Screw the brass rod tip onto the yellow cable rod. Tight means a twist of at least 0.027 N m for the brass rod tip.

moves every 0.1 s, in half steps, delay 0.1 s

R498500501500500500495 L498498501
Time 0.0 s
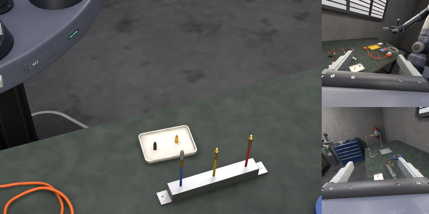C546 R434646422598507520519513403110e366584462 L517646526456507411411487543110e482601606

R505508507498502505500
R516524517496504515487
R532540530495506524500
R544552538494508531483
R552560541492510536500
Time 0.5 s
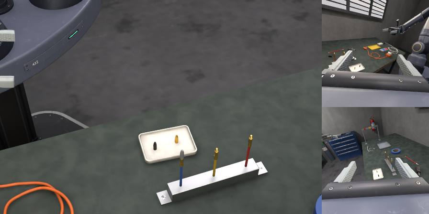C546 R442655428596526515512511401088e366583468 L517646526456507411411486543110e482601606

R555564542490510539490
R558568540492512538500
R564568538492514536490
R568570538493514535500
R574572536493514535490
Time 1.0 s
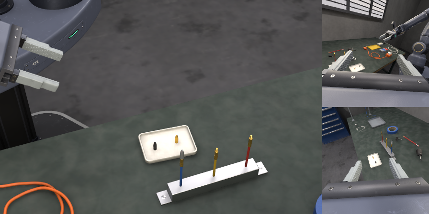C546 R459673438583556502498507400062e365583468 L517646526456507411411486543110e482601606

R560558529495512528500
R538536518496508517500
R524520509498504510500
R518516507499502507500
R518516507501504506500
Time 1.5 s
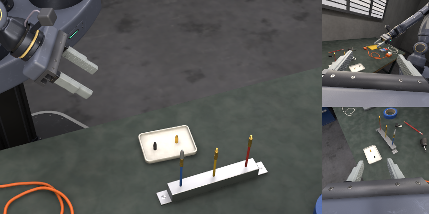C546 R469682442574567496492503400058e370587454 L517646526456507411411486543110e482601606

R519516509501504506500e530504483
R519518509499504507500e542496497
R519516509499502507489e550492509
R521520508499504507500e559490516
R527522508499504507500
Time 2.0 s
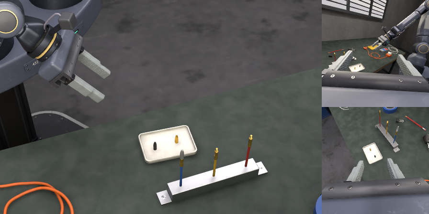C546 R474687444570571494489503401058e381586453 L517646526456507411411486543110e482601606

R527522508498504510500
R527522508498504510500
R527522508499506507500
R536530508499506509490
R557546512499508513500
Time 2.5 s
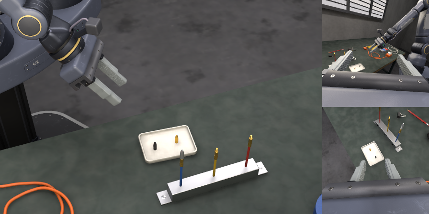C546 R482693446564576491485501401037e399585459 L517646526456507411411486543110e482600606

R575562514499510518497
R582568515501512517500
R576568511502512514500
R571570509502510510500
R561570505503508507500e583560501
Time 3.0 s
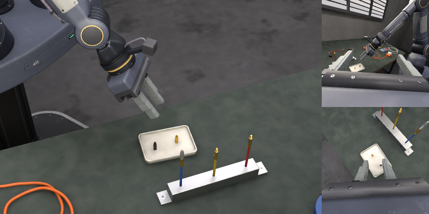C546 R504713449551585486475499403034e429596468 L517646526456507411411486543110e482600606

R546564502505508507500e566556491
R530554498e549546492
R515540500e535532500
R504528500e523522503
R498512501500502500500
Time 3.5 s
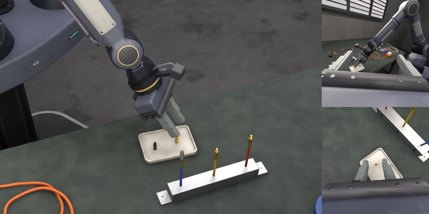C546 R510724449548587486472500404034e442607467 L517646526456507411411486543110e482600606

hold
R497498499
hold
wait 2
R496498500
hold
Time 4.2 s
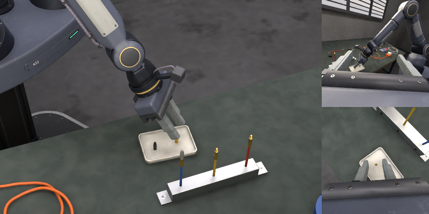C546 R510724449548587486471500404034e442607468 L517646526456507411411486543110e482601606

hold
R497498499
hold
R497498499500500500494
R497508499
R497520499500500500487
R497530499
R497530499
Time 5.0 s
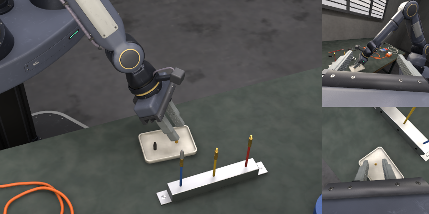C546 R510728449547587485471500404021e444609468 L517646526456507411411486543110e482601606

R498526501
R497518499
R497510499
hold
hold
